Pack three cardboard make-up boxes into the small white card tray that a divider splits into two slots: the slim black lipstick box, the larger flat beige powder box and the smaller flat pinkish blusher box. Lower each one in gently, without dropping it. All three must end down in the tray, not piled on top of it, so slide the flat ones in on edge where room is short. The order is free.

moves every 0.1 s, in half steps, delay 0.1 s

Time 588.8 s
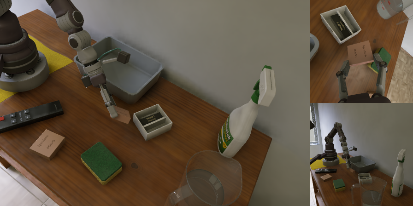C549 R493623347544580459521447418055e445552387

R533476513464440548500
R536478516464440548500
R539482518465438547500
R541486520465438547500
R542490521465438547500
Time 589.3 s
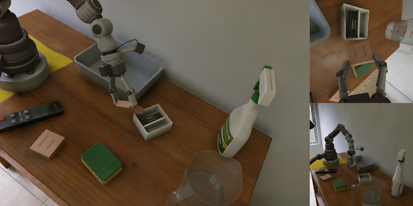C549 R500618349533582454572446456055e448555392

R541492522465438547500
R542494524464438545500
R541496525464438545500
R541500525464438545500
R540506527464438545500
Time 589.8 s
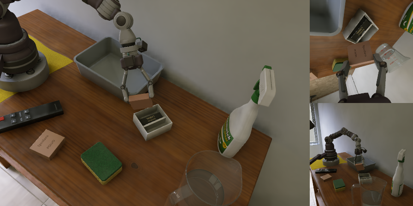C549 R509616355528579446596472509055e454564397

R537512524465442541500
R534518522468448536500
R522528515480464525500
R512534507489480514500
R503528502
